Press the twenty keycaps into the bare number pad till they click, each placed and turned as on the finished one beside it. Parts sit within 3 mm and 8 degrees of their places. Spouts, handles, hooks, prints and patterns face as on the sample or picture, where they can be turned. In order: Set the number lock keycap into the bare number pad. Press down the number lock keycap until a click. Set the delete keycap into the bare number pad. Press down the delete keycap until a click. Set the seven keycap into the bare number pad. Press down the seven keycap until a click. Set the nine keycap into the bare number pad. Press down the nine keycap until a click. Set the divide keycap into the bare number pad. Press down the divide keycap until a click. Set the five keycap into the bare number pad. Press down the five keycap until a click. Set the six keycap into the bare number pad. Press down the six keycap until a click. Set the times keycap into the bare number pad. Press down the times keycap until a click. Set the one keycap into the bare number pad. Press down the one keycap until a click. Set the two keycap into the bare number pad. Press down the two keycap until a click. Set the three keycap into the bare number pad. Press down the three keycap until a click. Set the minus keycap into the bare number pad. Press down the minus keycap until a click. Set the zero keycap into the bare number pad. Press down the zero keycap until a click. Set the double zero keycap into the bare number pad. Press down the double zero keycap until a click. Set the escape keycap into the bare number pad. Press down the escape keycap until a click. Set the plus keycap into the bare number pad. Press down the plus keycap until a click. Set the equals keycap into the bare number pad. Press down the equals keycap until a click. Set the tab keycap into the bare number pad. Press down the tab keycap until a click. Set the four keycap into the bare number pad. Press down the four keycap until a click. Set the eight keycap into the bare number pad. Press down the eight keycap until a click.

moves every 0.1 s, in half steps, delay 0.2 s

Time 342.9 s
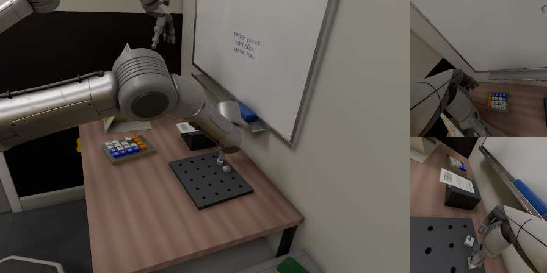C531 R526642456504600499524500597013t516530622i518572624m507547580r489543571e473549371 L465567532500600500461500408104t509510633i525388635m506387635r489387631e368528503

hold
hold
R494520502500498500500
R490538503502496500500t500501500i500498500e512546499
R492536501t501505500i501495500e512546495
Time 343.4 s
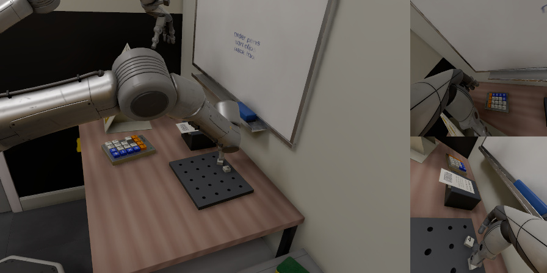C531 R526642456504600499525500597013t516530622i518572624m507547580r489543571e473549372 L465568532500600500461500408104t509510633i525388635m506387635r489387631e368528503

R496520500i501495500e508534499
Rt501505500i501495500e504520502
Rt501505500i501495500
R498498498t500499500i500495500
